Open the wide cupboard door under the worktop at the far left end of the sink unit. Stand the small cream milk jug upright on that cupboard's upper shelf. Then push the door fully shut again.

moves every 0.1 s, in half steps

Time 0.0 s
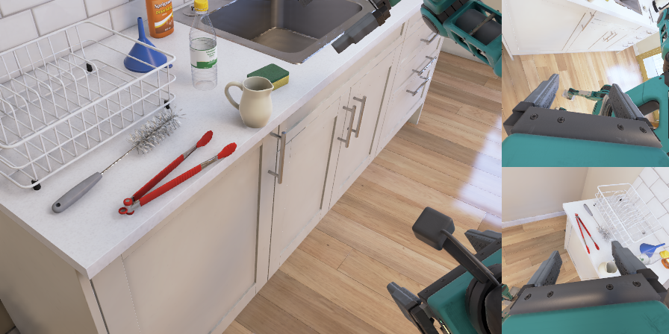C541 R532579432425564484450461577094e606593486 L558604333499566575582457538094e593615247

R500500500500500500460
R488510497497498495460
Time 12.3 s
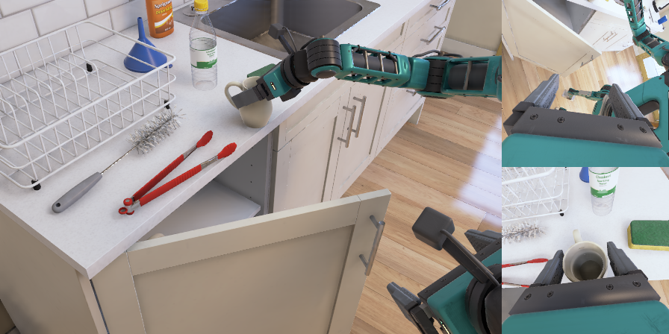C541 R505639476435563542554500584073e607626476 L558604333499566575582457538094e593615247

hold
hold
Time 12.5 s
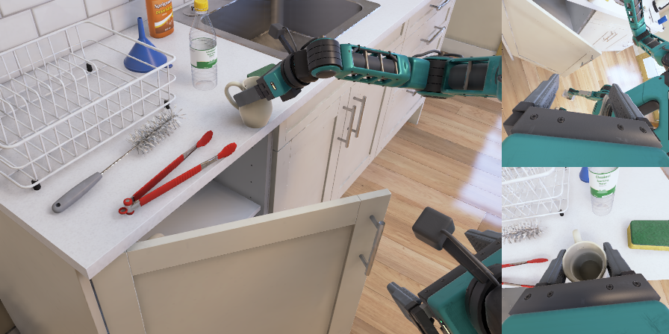C541 R505639476435563542554500584065e607626476 L558604333499566575582457538094e593615247

hold
hold
R505478497
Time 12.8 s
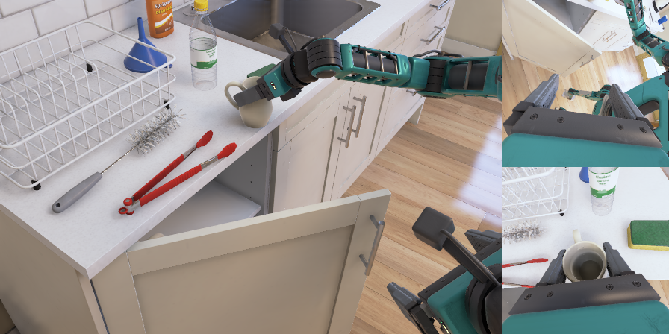C541 R505639476435563542554500584065e607626476 L558604333499566575582457538094e593615247

R514458491e498490505
R527458477500498500500e503496503
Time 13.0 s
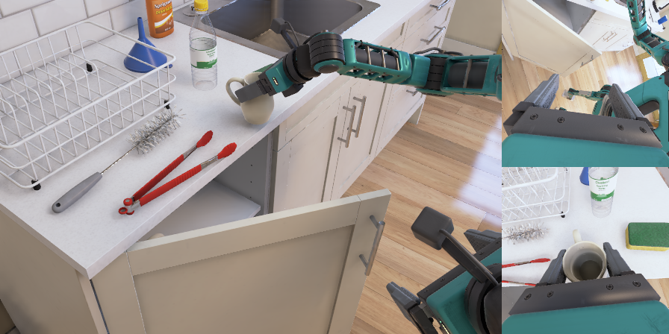C541 R506635476435563542554500584065e607625476 L558604333499566575582457538094e593615247

R537478461500496500500
R549504449500496500500
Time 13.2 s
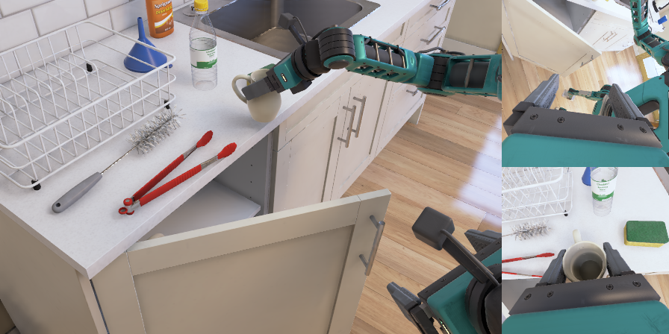C541 R510632471434563541553500585065e609625477 L558604333499566575582457538094e593615247

R560526439500496500500
R564546438500494500500
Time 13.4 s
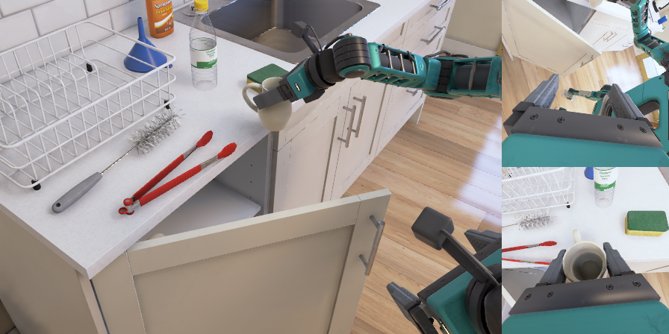C541 R517635465433563540551500586065e613628476 L558604333499566575582457538094e593615247

R561560441500494500500e558538482
R550570455500494500500e558536478
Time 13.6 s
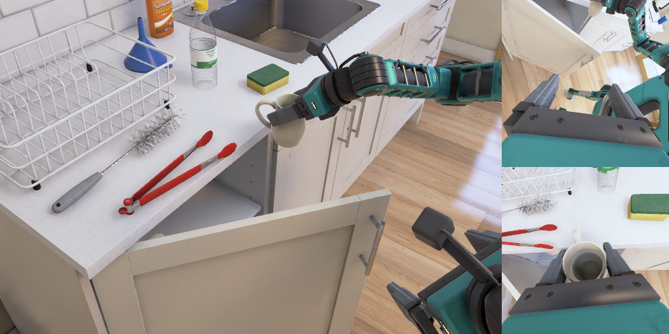C541 R524641458432563538549500587065e619632474 L558604333499566575582457538094e593615247

R537576470e555528481
R523588487500496500500e551522481
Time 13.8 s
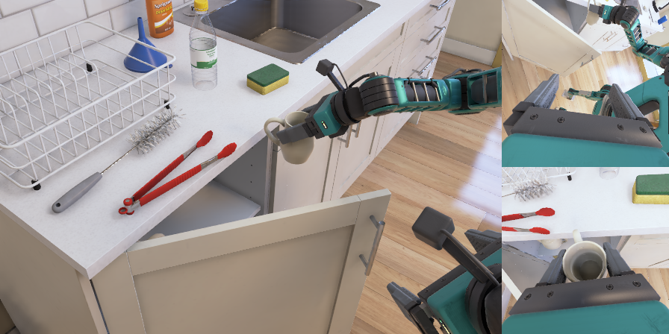C541 R528650455432563537548500588065e626635472 L558604333499566575582457538094e593615247

R508594503e544520482
R492592521e527516483
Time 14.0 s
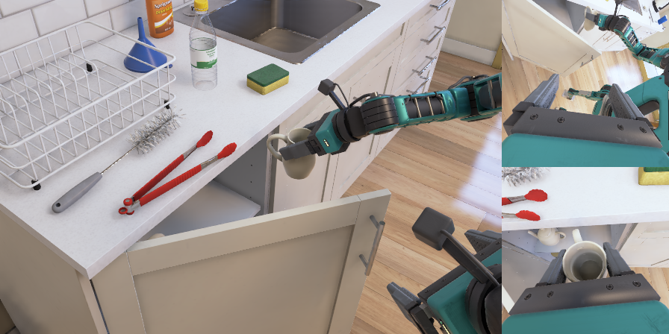C541 R529660455431562537547500588065e631637470 L558604333499566575582457538094e593615247

R482582533e512512488
R480560533e502506495
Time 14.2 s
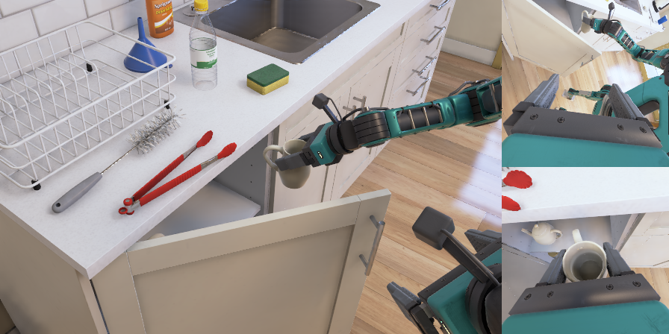C541 R527670458431563536547500588065e632639468 L558604333499566575582457538094e593615247

R482536528e495504498
R490516516
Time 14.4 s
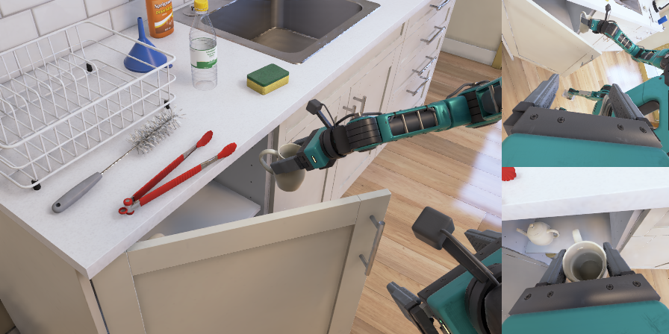C541 R525674462431563536547500588065e632639468 L558604333499566575582457538094e593615247

R497504503
hold
hold
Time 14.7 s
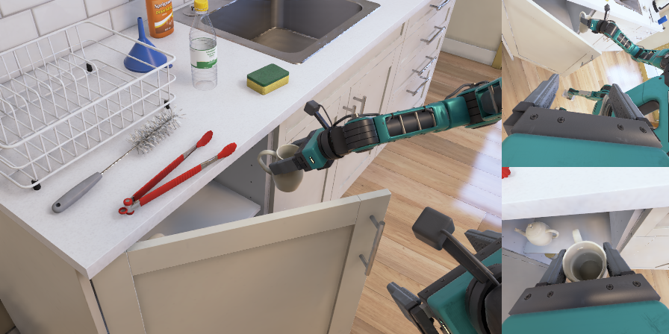C541 R524675462431563536547500588065e631639468 L558604333499566575582457538094e593615247

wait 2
R500506500e500506500 L500506500e500506500
R500518500e501518502 L500518500e500518500
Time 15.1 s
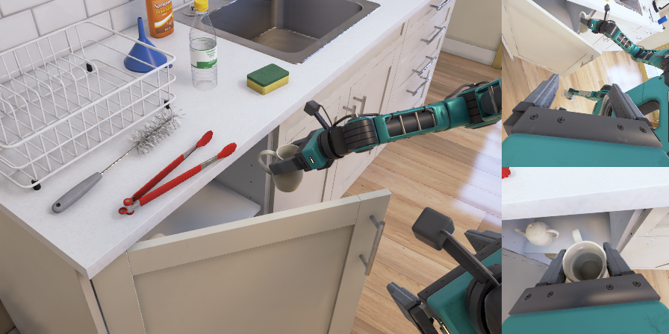C541 R524676462431563536547500588065e631640468 L558605333499566575582458538094e593616247

R500530500e501530502 L500532500e500532500
R500540500e500538500 L500542500e502542499
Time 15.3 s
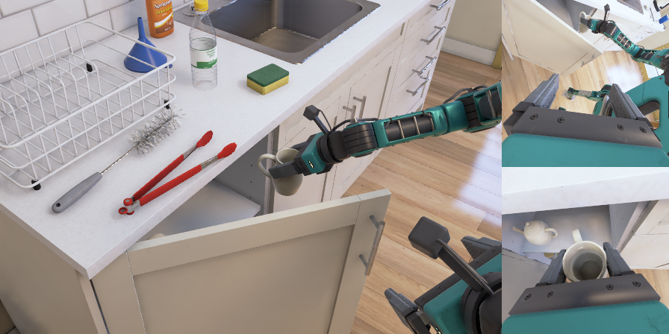C541 R524679462431563536547500588065e631643468 L558609333499566575582457538094e593619247

R500550500e501544497 L500552500e505546497
R500548500e501544497 L500550500e504546498
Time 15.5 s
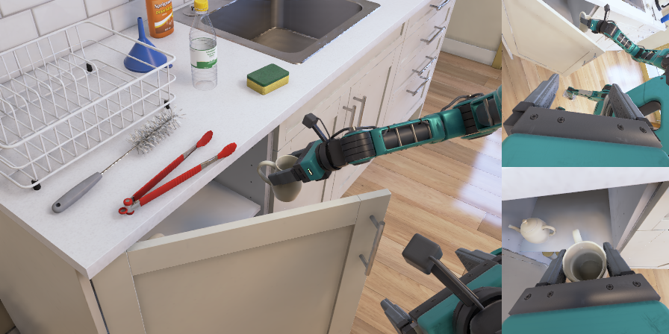C541 R524685462431563536547500588065e631648467 L558614333499566575582457538094e594624247

R502540499e502542499 L502542499e500542500
R502538499e501540502 L502538499e500540500
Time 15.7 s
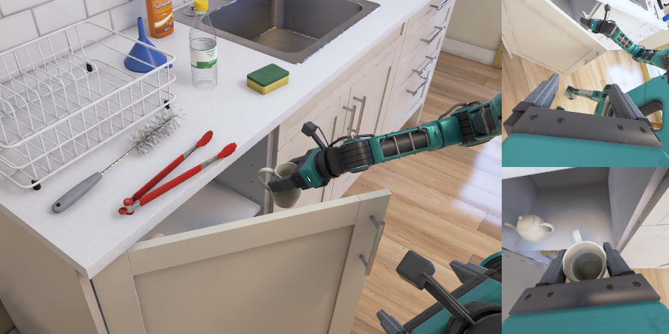C541 R524690462431563536547500588065e632653467 L558619333499566575582457538094e594629247

R500538500e500540500 L500538500e500540500
R500538500e500538500 L500540500e500540500
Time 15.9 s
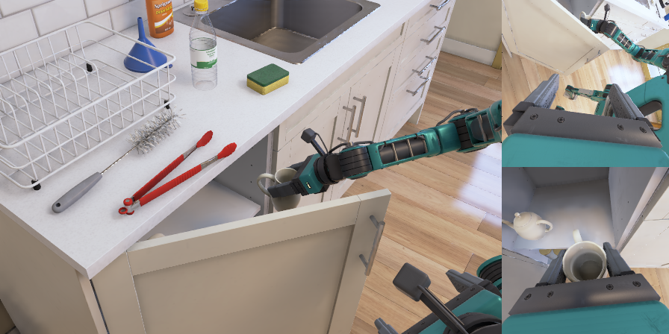C541 R524694462431563536547500588065e632657467 L558624333499566575582457538094e594634247

R500538500e500538500 L500540500e500540500
R500538500e500538500 L500538500e500538500
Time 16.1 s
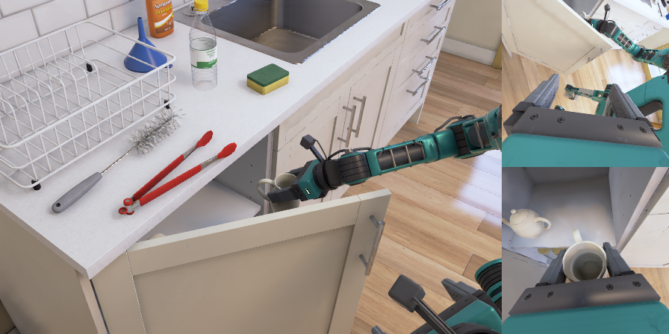C541 R524699462431563536547500588065e632662467 L558628333499566575582457538094e594638247

R500536500e500538500 L500536500e500536500
R502536499e501538502 L500538500e500538500
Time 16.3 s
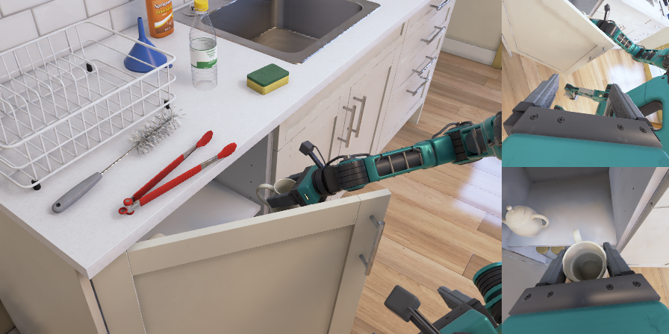C541 R524703462431563536547500588065e631666467 L558632333499566575582457538094e594642247

R502536499e501538502 L500538500e500540500
R500536500e500540500 L500538500e500540500
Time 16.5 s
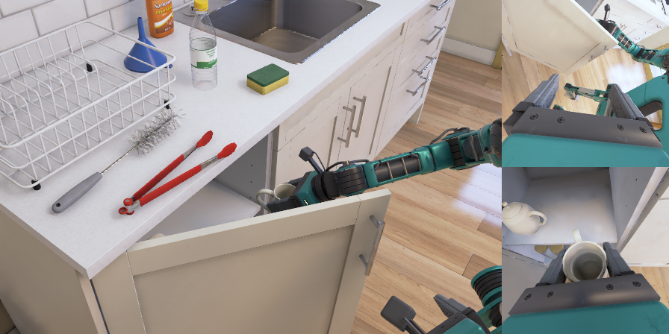C541 R525707462431563536547500588065e632670467 L558637333499566575582457538094e594647247

R500532500e499538503 L502532499e496536502
R500520500e498532505 L502522499e494528501
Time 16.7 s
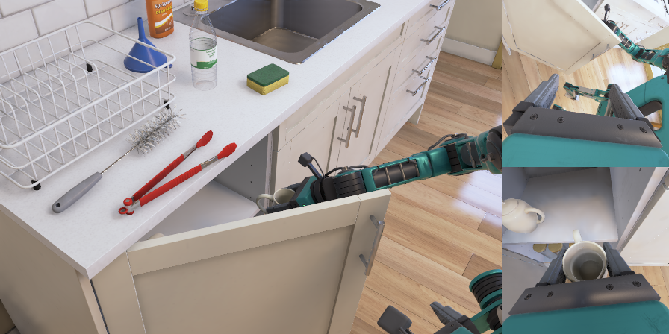C541 R524711462431563536547500588065e631675468 L558641333499566575582457538094e594651247

R500506500e499516503
hold
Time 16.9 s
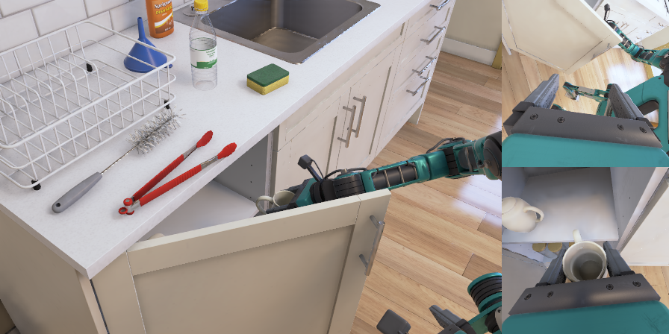C541 R524712462431563536547500588065e631677468 L558642333499566575582457538094e593653247

hold
hold
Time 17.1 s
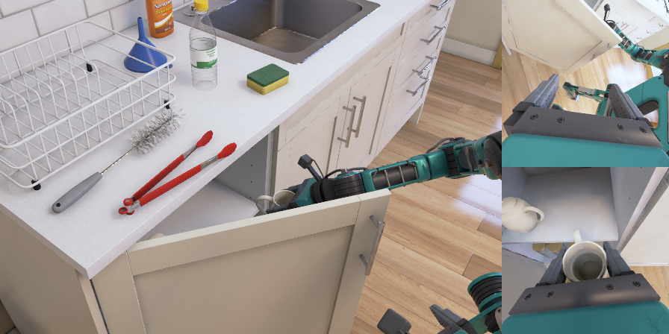C541 R524712462431563536547500588065e631676468 L558641333499566575582457538094e593652247

hold
R474510516
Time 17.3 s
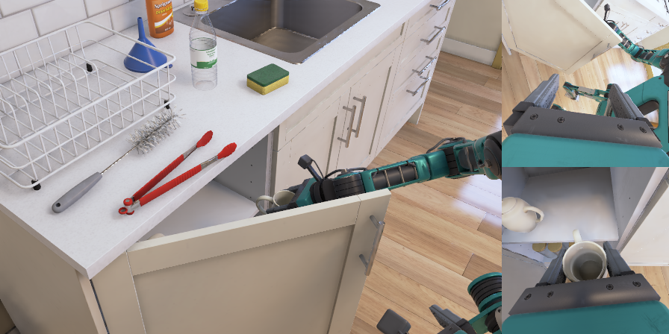C541 R524712462431563536547500588065e631677468 L558641333499566575582457538094e593652247

R447522533
R429528546497502499500
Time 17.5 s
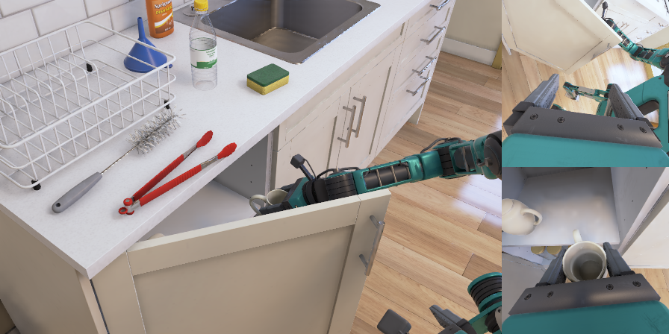C541 R519714466431563537547500588065e627677468 L558642333499566575582457538094e593652247

R421530552
R415532555500502500500e426510483
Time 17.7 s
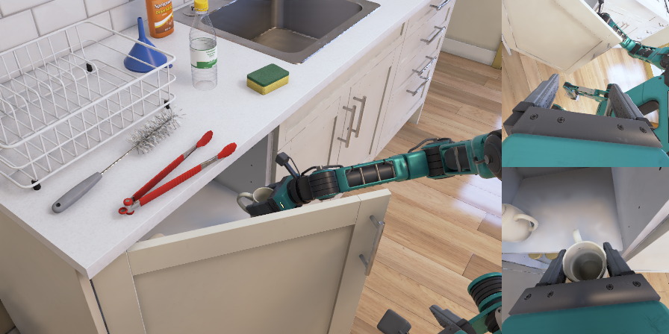C541 R510718472432563537548500588065e619677468 L558642333499566575582457538094e593652247

R416534556e425512475
R418534556500502500500
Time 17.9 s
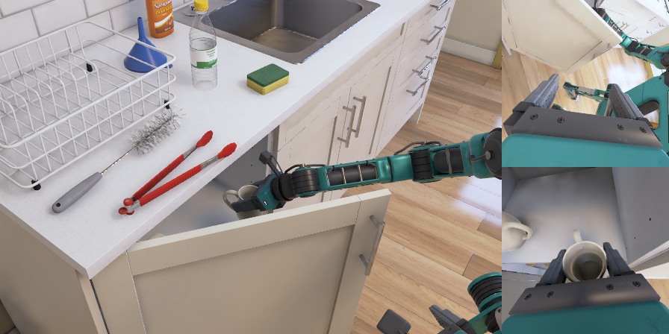C541 R500722478432563537548500588065e611679465 L558642333499566575582457538094e593652247

R422534556500504500500
R430534550
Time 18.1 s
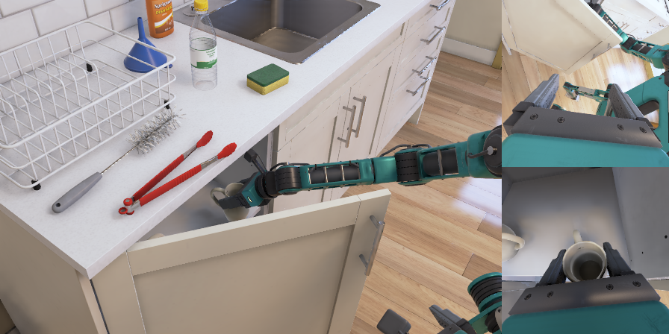C541 R492726484433563538550500587065e601678462 L558642333499566575582458538094e593652247

R441534543
R459528530500502500500
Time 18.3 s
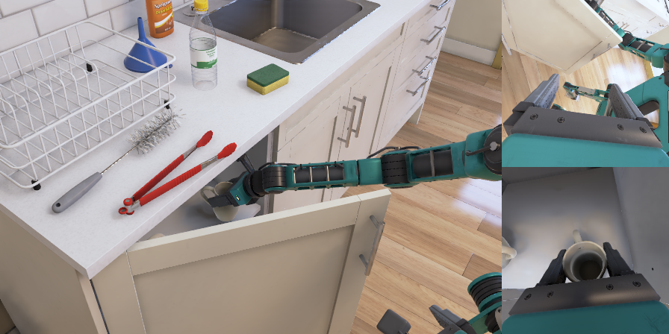C541 R485730489433563539550500587065e593677458 L558642333499566575582458538094e593652247

R475522518
R484518509 L500500500
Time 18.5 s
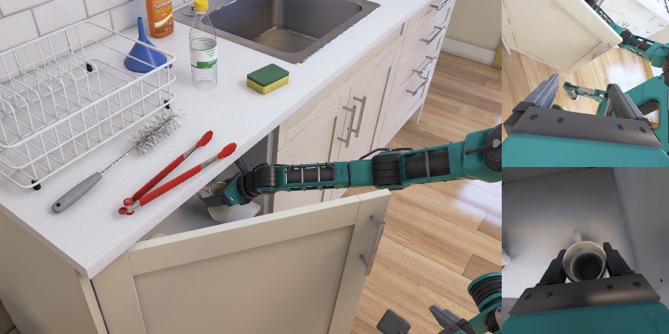C541 R482733491433563539551500586065e588676456 L558642333499566575582458538094e593652247

R490514507
R494512505
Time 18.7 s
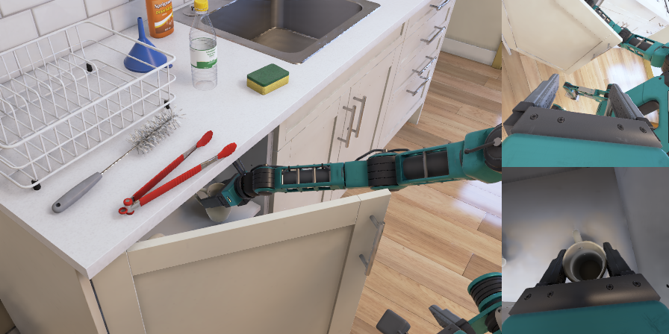C541 R481734492433563539551500586065e585676454 L558642333499566575582457538094e593652247

R495510503
hold
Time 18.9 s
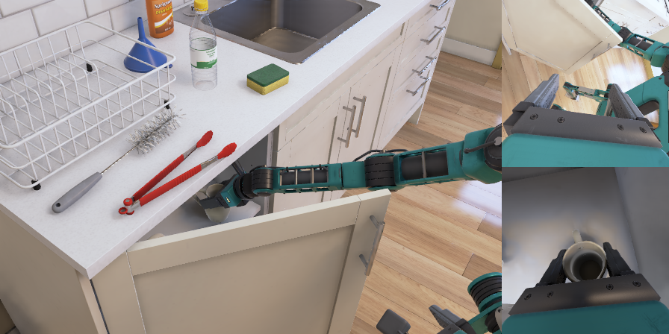C541 R480735493433563539551500586065e583675453 L558642333499566575582457538094e593652247

hold
hold
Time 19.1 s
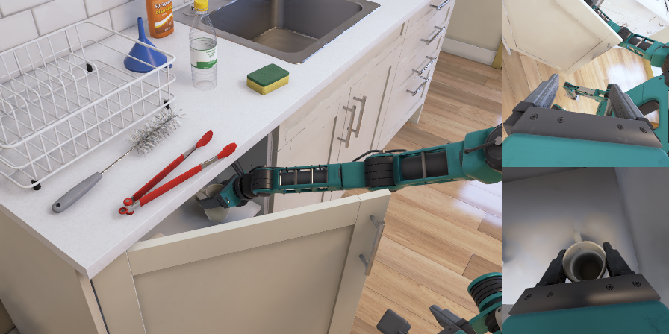C541 R480735493433563539551500586065e583675453 L558642333499566575582457538094e593652247

R500504500500500500521
hold
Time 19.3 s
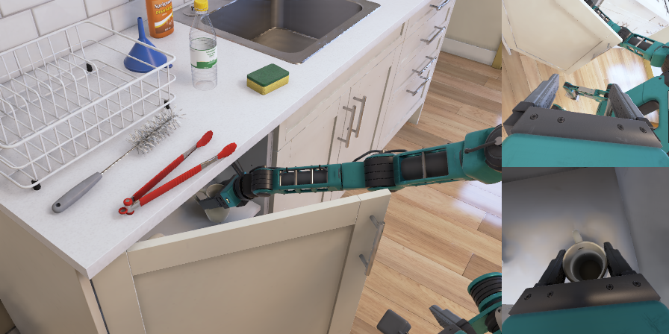C541 R480736493433563539551500586072e583675453 L558642333499566575582457538094e593652247

hold
hold
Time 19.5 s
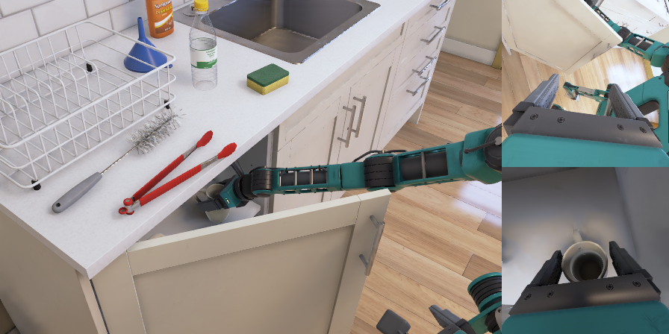C541 R480736493433563539551500586086e583675453 L558642333499566575582457538094e593652247

hold
hold
R507494497
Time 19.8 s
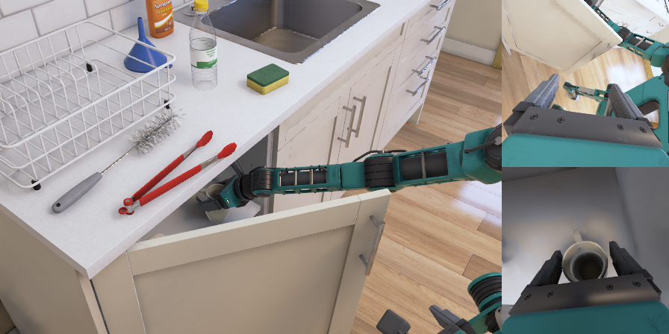C541 R480736493433563539551500586086e583675453 L558642333499566575582457538094e593652247

R516484492
R526476486
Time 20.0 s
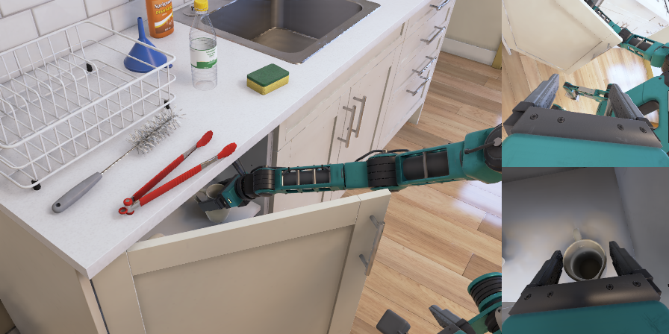C541 R482734492433563539551500586086e587676455 L558642333499566575582457538094e593652247

R535468480
R544460475
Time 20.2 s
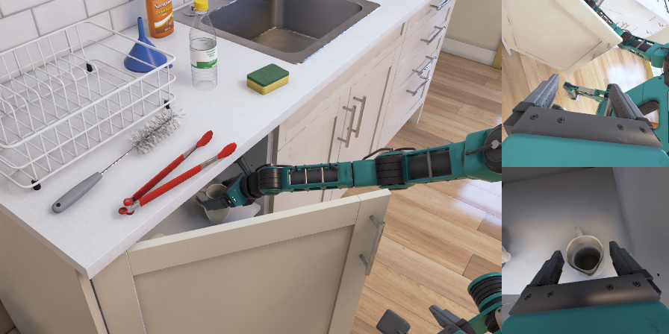C541 R485731490433563539551500586086e593677458 L558642333499566575582457538094e593652247

R550454466500498500500e568504533
R557452452499496503460e571502529
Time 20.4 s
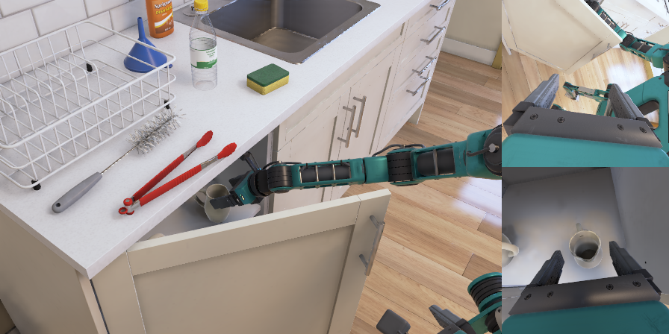C541 R491725486433563539550500587086e600678462 L558642333499566575582457538094e593652247

R560454435499492503460e573498528
R560454424499490503460e565494525
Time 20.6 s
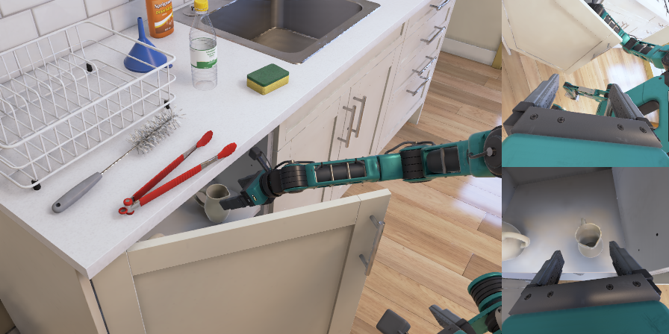C541 R498720479431562537548501588083e609678465 L558642333499566575582457538094e593652247

R553452420499488503460e555492519
R547444421496488502460e541488516
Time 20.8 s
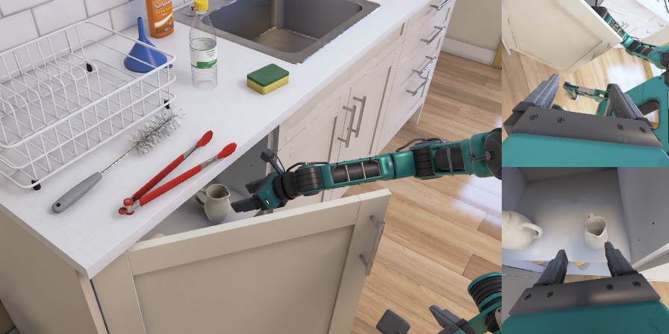C541 R504715470429562534544502590065e615677467 L558642333499566575582457538094e593652247

R538434425496488500460e524484518
R530424431495488498460e507478519
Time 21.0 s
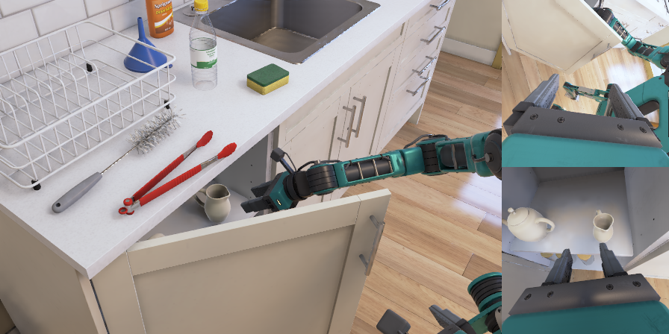C541 R508707462427562529540503592047e618675469 L558642333499566575582457538094e593652247

R521414435492488497460e494474520
R514410439492488497461e480472518
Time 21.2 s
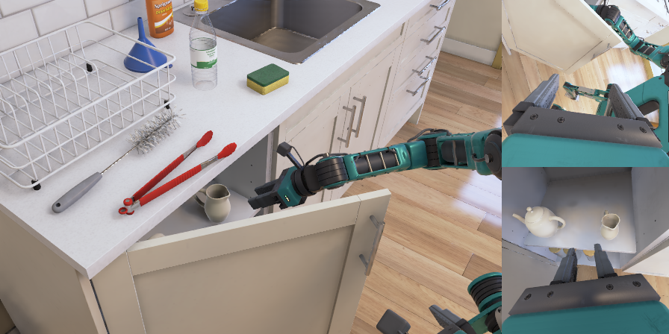C541 R511698454427563524536505593029e618672472 L558642333499566575582457538094e593652247

R509408443492488497500e471472518
R509408443490486498500e466474513
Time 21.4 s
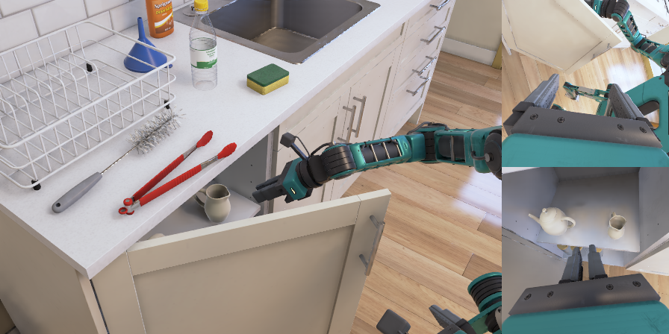C541 R512688448426565519532508595011e615669474 L558642333499566575582457538094e593652247

R511408438490484498500e461474511
R513412432490484498500e457476507
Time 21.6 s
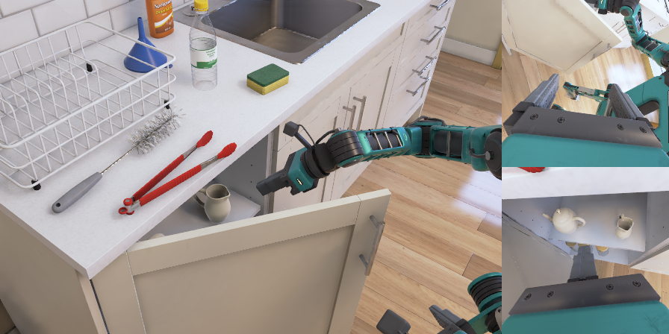C541 R514678441426566512526511596000e611666475 L558642333499566575582457538094e593652247

R517418428489482496500e452478500
R523426421488480497500e449482495
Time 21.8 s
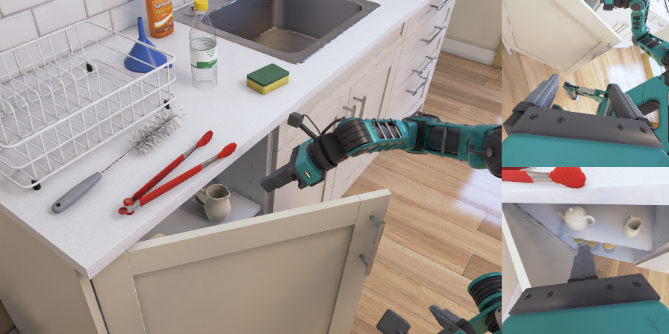C541 R516668433426567505520515597000e605664475 L558641333499566575582457538094e593652247

R528434412488478497500e447488489
R532446408486476493500e442496479
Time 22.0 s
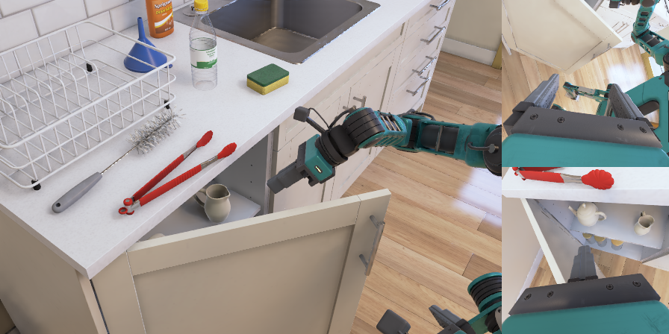C541 R519661424427568496512519597000e599662474 L558642333499566575582457538094e593652247

R536460406482476491500
R539482414483478488500
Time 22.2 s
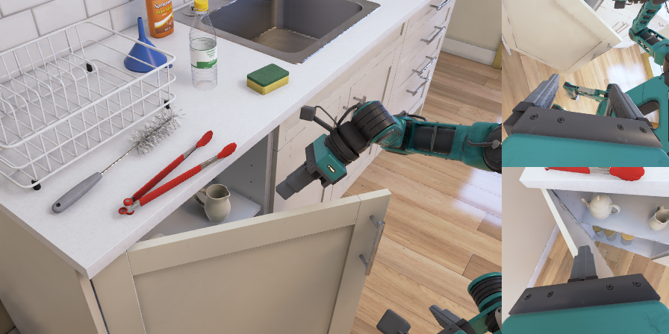C541 R523656413430570485504525597000e593662471 L558642333499566575582457538094e593652247

R539506427488480484500
R537530447493486479500
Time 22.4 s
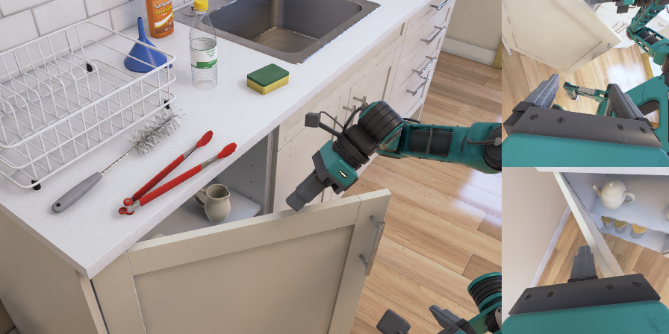C541 R527657405436573477498529596000e589663468 L558642333499566575582457538094e593652247

R537548470498492477500e498520486
R531554490502498479500
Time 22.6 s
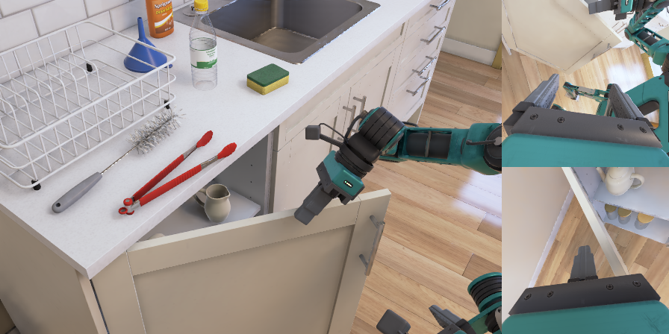C541 R531662401443578474498530595000e589665467 L558642333499566575582457538094e593652247

R523552503505500482500
R515538509505502487500
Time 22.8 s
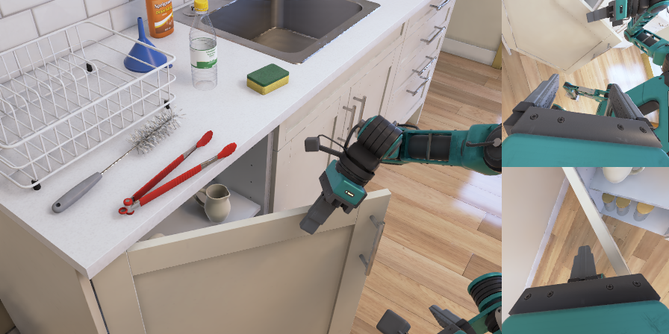C541 R534667401449582475500528596000e590666467 L558642333499566575582457538094e593652247

hold
hold
